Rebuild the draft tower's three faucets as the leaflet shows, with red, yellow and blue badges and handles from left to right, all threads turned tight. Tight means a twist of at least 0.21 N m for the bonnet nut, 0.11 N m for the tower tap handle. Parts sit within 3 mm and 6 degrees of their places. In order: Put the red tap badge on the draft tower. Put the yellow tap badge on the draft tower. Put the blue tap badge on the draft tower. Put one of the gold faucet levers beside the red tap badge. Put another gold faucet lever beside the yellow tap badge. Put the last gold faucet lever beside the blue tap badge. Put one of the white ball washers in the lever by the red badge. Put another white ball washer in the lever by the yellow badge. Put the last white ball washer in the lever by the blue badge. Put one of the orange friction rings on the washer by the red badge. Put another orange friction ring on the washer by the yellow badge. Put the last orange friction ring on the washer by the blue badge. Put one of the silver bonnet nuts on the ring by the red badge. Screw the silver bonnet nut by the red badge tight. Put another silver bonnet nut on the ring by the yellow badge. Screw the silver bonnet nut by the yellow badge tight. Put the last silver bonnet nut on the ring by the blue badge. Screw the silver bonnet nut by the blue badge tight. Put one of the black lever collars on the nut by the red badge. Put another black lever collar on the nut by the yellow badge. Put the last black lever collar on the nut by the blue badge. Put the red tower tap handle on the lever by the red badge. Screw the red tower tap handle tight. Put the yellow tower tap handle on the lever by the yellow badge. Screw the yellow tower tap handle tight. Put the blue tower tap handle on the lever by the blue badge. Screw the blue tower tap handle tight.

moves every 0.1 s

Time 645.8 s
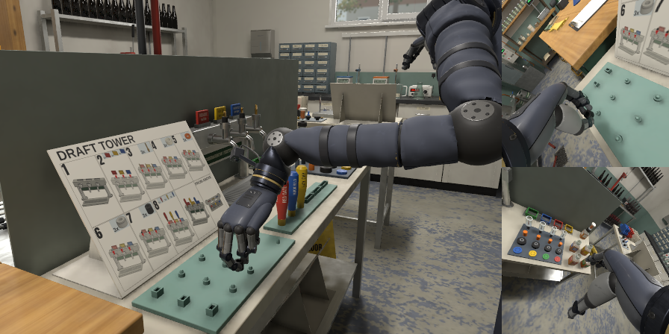C515 R659503616500600500435500576096t515488623i521606624m504606625r487607622l472604602e750479578 L495585406500600500568500573011t515468625i524442625m506442625r490459560l478459554e583525385

L502470539500507500500t500493498m500503499r500499499l500500499
L502470544500508500500t500492498r500499498
L503472546500509499500t500491497i500503499m500504498l500499498e480494503
L503474547500509499500i499504499m500505498r500499498e476493504
L502474548500510500500l501499498
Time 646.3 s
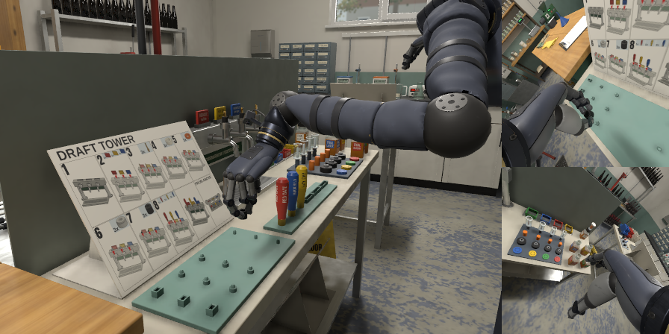C515 R659503616500600500435500576096t515488623i521606624m504606625r487607622l472604602e750479578 L496571427500600500578500563010t515467624i524442625m506442625r490458557l478458552e575523387

L502475549500511500500t500492498i499504499
L503476550500512499500
L503477550501512499500e467490513
L503478550501513500500e467489515
L503479550500513500500e465489519
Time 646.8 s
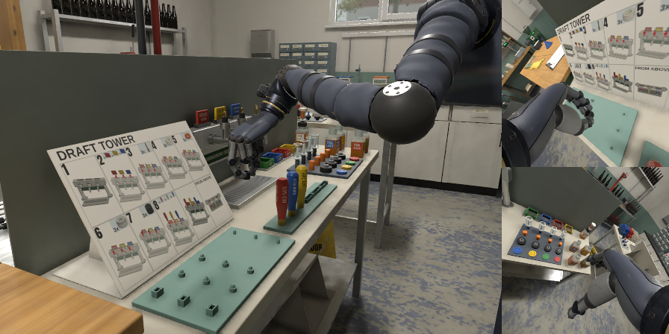C515 R659503616500600500435500576096t515488623i521606624m504606625r487607622l472604602e750479578 L498558456500600499591501542011t515467624i524442625m506442625r490457557l479458551e558519394

L503479551500513499500
L502479550501514499500
L503480551501514500500
L503480551501514500500
L503481552501514500500
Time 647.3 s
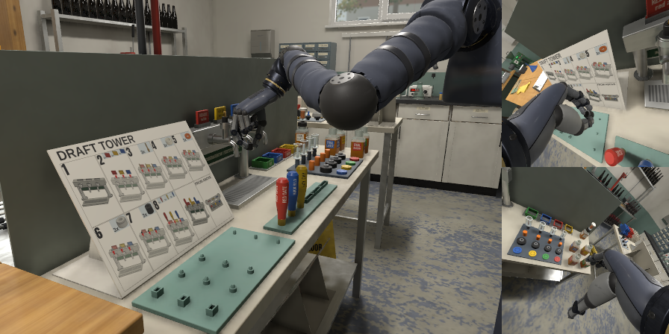C515 R659503616500600500435500576096t515488623i521606624m504606625r487607622l472604602e750479578 L500548481500600499598500521011t515467624i524442625m506442625r490457557l479458551e541516409

L503482552501514499500
L503482553501514500500t500493498i500503499m500504498r499500499
L503482553501514500500t500492498m500505498
L503483552500513500500t500493498m500504498
L503484552500513500500i499502499r500500501l500501501
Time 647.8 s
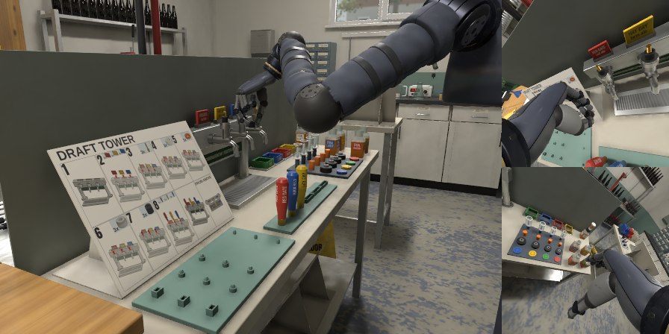C515 R659503616500600500435500576096t515488623i521606624m504606625r487607622l472604602e750479578 L501538509500600499600500496011t515467624i524442625m506442625r490457556l478458551e533522434

L503485552501513500500t500494498
L504485553501512500500t501493498
L504486553501512500500t501492498i499503499
L503487553501511500500t501491498m499505498
L503488553501510500500t500491498r500500499l500499499
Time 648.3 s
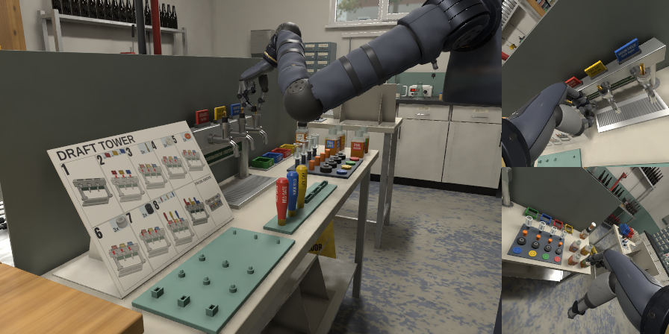C515 R659503616500600500435500576096t515488623i521606624m504606625r487607622l472604602e750479578 L503530540501600499596499472010t515467624i523442625m506442625r490457557l478459552e530521460

L503490553501510501500
L503492553501509501500i500504499r500499499
L503493553501508500500
L503496550501507500500
L503499545500506500500
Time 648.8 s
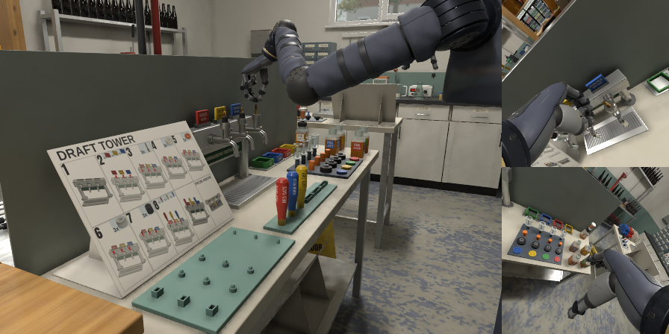C515 R659503616500600500435500576096t515488623i521606624m504606625r487607622l472604602e750479578 L505526568500600499590499457010t515467624i524442625m506442625r490457556l478458551e534514483

L502502534
L501502523501501501500
L500502510
L500501502t500493498i499503499m500504498
Lt500495499i499502500m500504499r500501501l501501501
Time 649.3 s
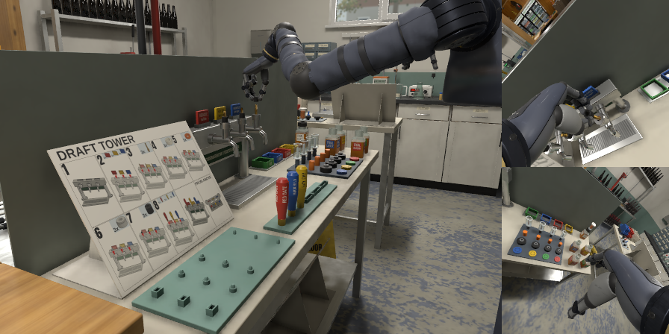C515 R659503616500600500435500576096t515488623i521606624m504606625r487607622l472604602e750479578 L505527576500600499590500455010t515467624i524442625m506442625r490457556l478458551e537511492

hold
Li499502499r500501502l501501501
Lt500494498
L500502499501500500500
L500505498502500500500e498503494
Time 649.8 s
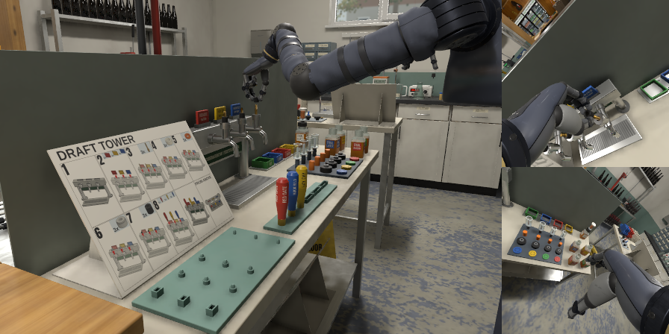C515 R659503616500600500435500576096t515488623i521606624m504606625r487607622l472604602e750479578 L506528576500600500590500455011t515468624i523441625m506442626r490458558l479459552e537511491

L499506498e498503494
L499506499501500500500e499502496
L500508500
L500510500
L500513500
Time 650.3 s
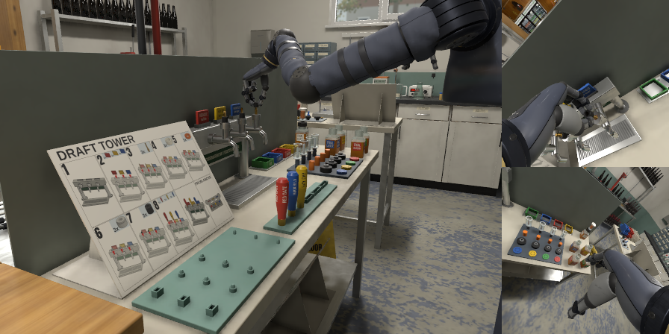C515 R659503616500600500435500576096t515488623i521606624m504606625r487607622l472604602e750479578 L505532576500600501590501455011t515468624i523441625m506442626r490458558l479459552e537513489

L500514500
L500513500
L500509500
L500506499t500497499i500501500m500502499
Lt500499500i500501500m500501500
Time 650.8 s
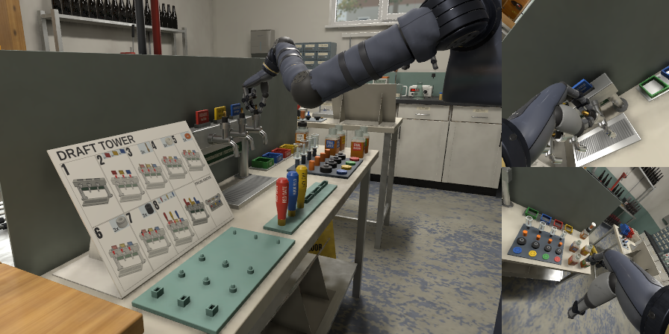C515 R659503616500600500435500576096t515488623i521606624m504606625r487607622l472604602e750479578 L505538576500600501590501456012t515468624i524441625m506442626r490458558l479459552e537516488

L500500500t500501500i500498500m500498500
Lt500503500i500497500m500497500
Lt500504500i500496500m500496500
Lt500506500i500494500m500492500r500500502l500500502
Lt500503500i500495500r500502503l501502503
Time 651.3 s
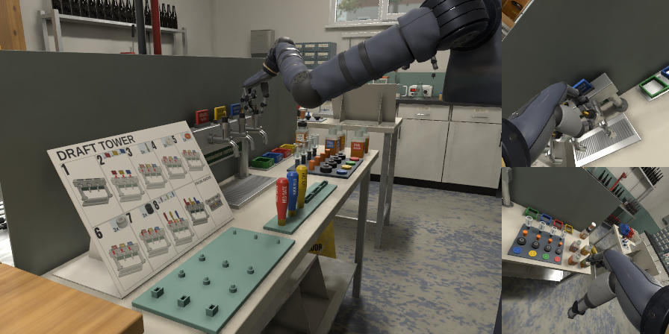C515 R659503616500600500435500576096t515488623i521606624m504606625r487607622l472604602e750479578 L505538576500600501590501456024t515474624i524435625m506435626r490458559l478460553e537516488

Li500496500r500503504l501502503
Lm501499500r500502503l501502503
Lr500500502l500500502
Lr500500502l500500502
Lr500500502
Lr500500502l500500502
hold
Lr500499501
Ll500499501
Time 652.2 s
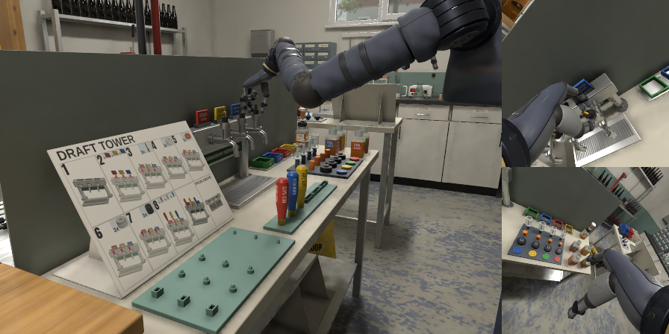C515 R659503616500600500435500576096t515488623i521606624m504606625r487607622l472604602e750479578 L505537576500600501590501456026t515474624i524433625m507432626r490460566l479461559e537516488

hold
L499500499
hold
hold
hold
L500492500
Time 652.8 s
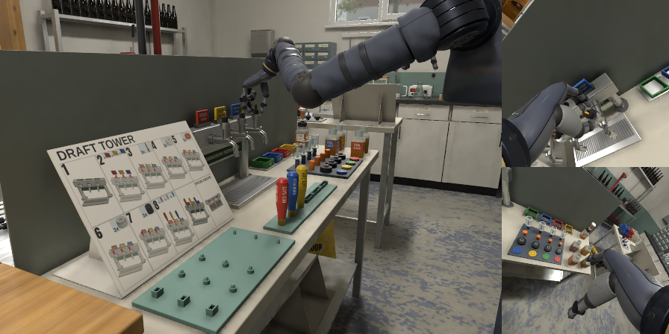C515 R659503616500600500435500576096t515488623i521606624m504606625r487607622l472604602e750479578 L505537576500600501590501456026t515474624i524433625m507432626r490460566l479461560e537516488

L500485500
L501482500
L501485500
L500490500
hold
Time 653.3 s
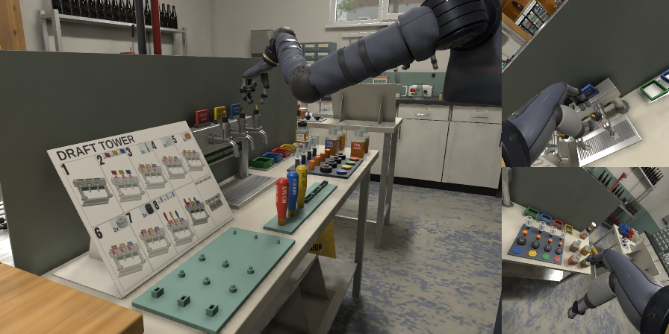C515 R659503616500600500435500576096t515488623i521606624m504606625r487607622l472604602e750479578 L505530576500600502590501456026t515474624i524433625m507432626r490460566l479461560e537513490

hold
hold
L500500500e492490495
Le486481491
Le485477490
Le486476491
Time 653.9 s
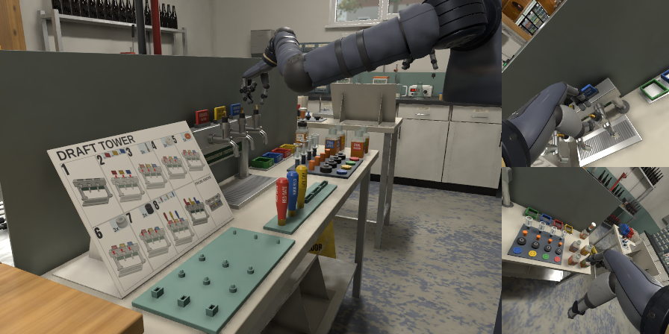C515 R659503616500600500435500576096t515488623i521606624m504606625r487607622l472604602e750479578 L505530576499600501590501456026t515474624i524433625m507432626r490460566l479461560e532507487

Le487475492
Le489475493
Le491475494
Le492473495
Le493472495
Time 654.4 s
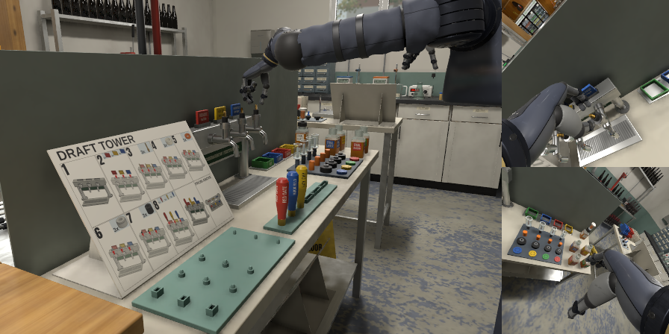C515 R659503616500600500435500576096t515488623i521606624m504606625r487607622l472604602e750479578 L505530576499600501590501456026t515474624i524433625m507432626r490460566l479461560e527493483

Le495474497
Le497481498
hold
hold
hold
hold
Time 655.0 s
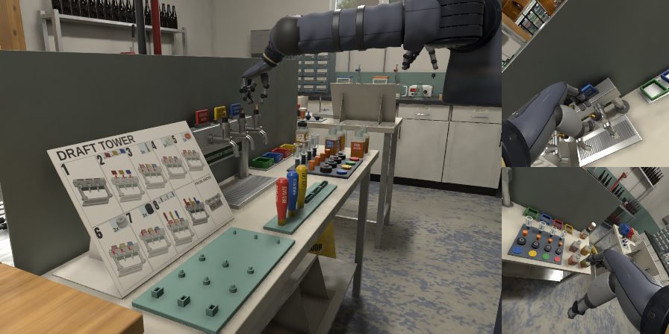C515 R659503616500600500435500576096t515488623i521606624m504606625r487607622l472604602e750479578 L505530576500600501590501456026t515474624i524433625m507432626r490460566l479461560e525485483

L500491497t500506500i500494500m500494500
L501482492500501500500t500509500i500491500m500491500
L504478478500503500500
L506482462500504500500
L507493451500505500500
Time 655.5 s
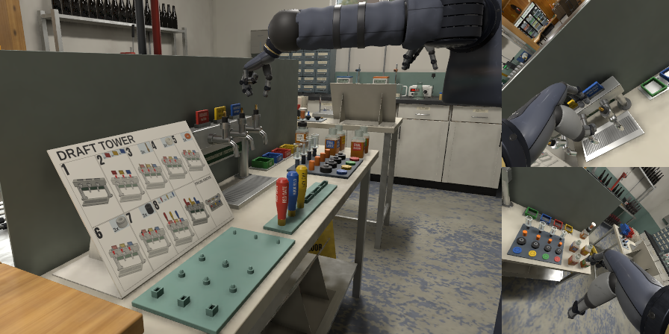C515 R659503616500600500435500576096t515488623i521606624m504606625r487607622l472604602e750479578 L507522567499600502588501452044t515482624i524424625m507424626r490460566l479461560e522483473

L508504445499506500500
L509512444499508499500e494503442
L509516445499508499500e498502440
L509520446499509499500e503504441
L509522447499509499500e507503439
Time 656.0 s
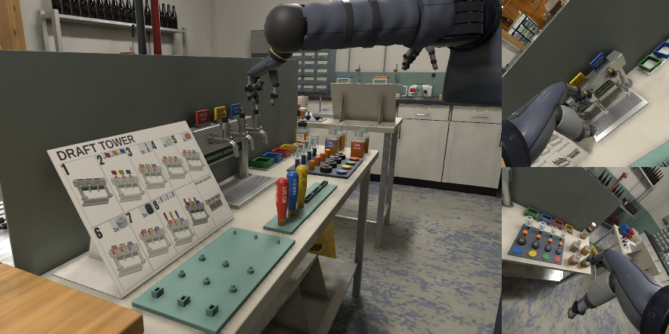C515 R659503616500600500435500576096t515488623i521606624m504606625r487607622l472604602e750479578 L510527541499600501582501443044t515483624i524424625m507424626r490460566l479461560e519485443

L508522448500509500500
L508524448499509500500
L508525449499509499500
L508526450499509499500
L508527450500509500500
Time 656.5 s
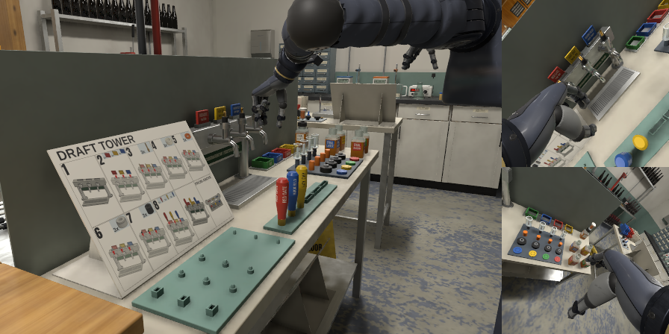C515 R659503616500600500435500576096t515488623i521606624m504606625r487607622l472604602e750479578 L515541511500600500570501428044t515483624i524424625m507424626r490460566l479461560e529484412

L508528451500508500500
L508528452500507499500
L507530453499507499500
L507530456499506500500
L506528462500504500500
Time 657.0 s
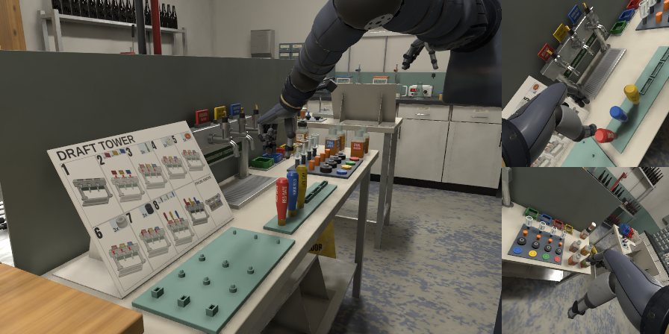C515 R659503616500600500435500576096t515488623i521606624m504606625r487607622l472604602e750479578 L519555488500600500560500420044t515483624i524424625m507424626r490460566l479461560e543476393

L504524473500503500500
L502518483
L501510492
hold
L500500500
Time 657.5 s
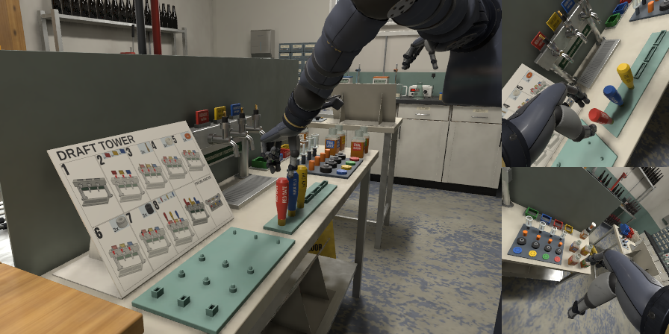C515 R659503616500600500435500576096t515488623i521606624m504606625r487607622l472604602e750479578 L521565477500600500557500418044t515483624i524424625m507424626r490460566l479461560e547474390

hold
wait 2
L500506502500500499500
L500511503
L500514502
L500514501
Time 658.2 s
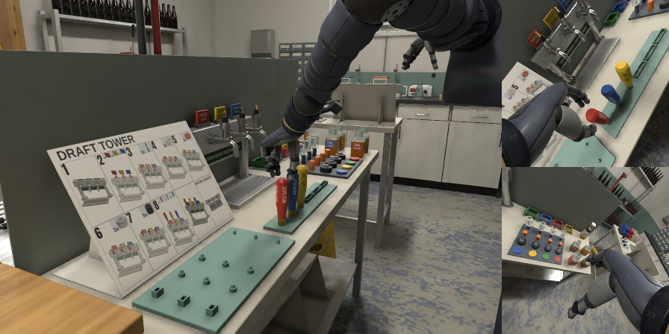C515 R659503616500600500435500576096t515488623i521606624m504606625r487607622l472604602e750479578 L521568478500600500557500418044t515483624i524424625m507424626r490460566l479461560e544476392

L500514500
L500513499
L500510499
L500507500
hold
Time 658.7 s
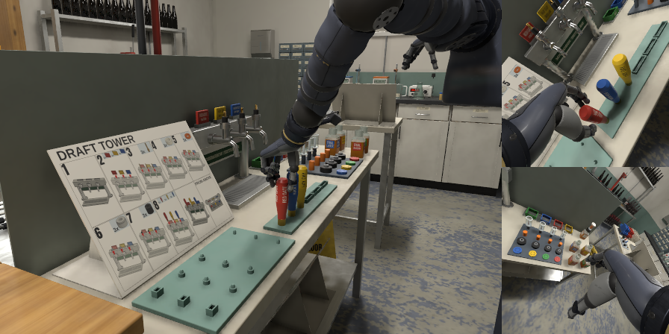C515 R659503616500600500435500576096t515488623i521606624m504606625r487607622l472604602e750479578 L521574478501600500557500418044t515483624i524424625m507424626r490460566l479461560e542478394

L500501500
hold
Lt500494500i500505500m500506499
hold
Lt500494500i500505500m500506500
Lt500495500i500505500m500505500
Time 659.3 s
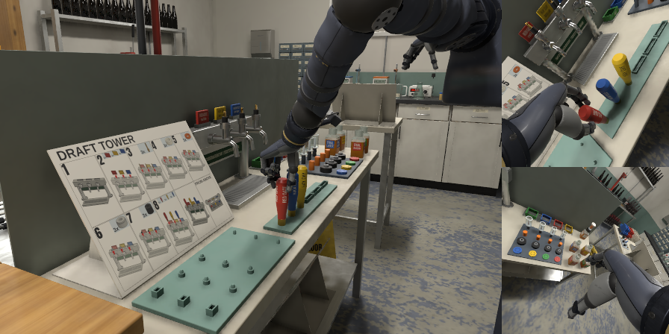C515 R659503616500600500435500576096t515488623i521606624m504606625r487607622l472604602e750479578 L521575478500600500557500418033t515477624i524429625m507429625r490460566l479461560e542478394

Lt500496500i500505500m500505500
Lt500496500i500505500m500505500
Lt500501500i500505500m499500500
Lt500493498i500502499m500502499l500500499
Lt501486497i499504499m500505498r500500497l500500497
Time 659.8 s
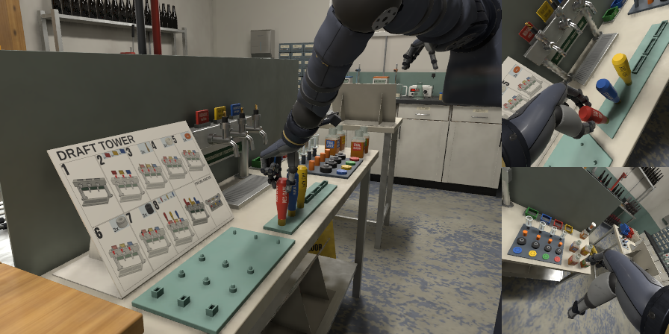C515 R659503616500600500435500576096t515488623i521606624m504606625r487607622l472604602e750479578 L521575478500600500557500418027t515476625i524434626m506433625r490460566l478461560e542478394

Lt502481495i499506498m500508497l501500497
Li499508498r500500497
Lt502483495i499510497m499509496r500500497l501499498
Lm499509497l501500498
Lr500500497l500500498
